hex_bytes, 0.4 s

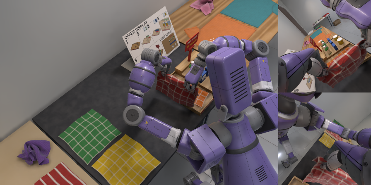R 241 1035 876, 0 100 0, -66 0 -75, 0, tips 15 38 125, 21 50 126, 3 48 126, -12 47 122. L 106 1036 993, 0 100 1, -66 1 -75, 0, tips 13 -40 125, 21 -53 126, 1 -50 127, -12 -47 122. Base. Camera 1256, -2 77 64, 100 3 0

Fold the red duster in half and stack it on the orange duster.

7FFA118D1800800800FFF8008008008008008008008008008008008007FDA188C7800800800FFF800800800800800800800800800800800800800800800
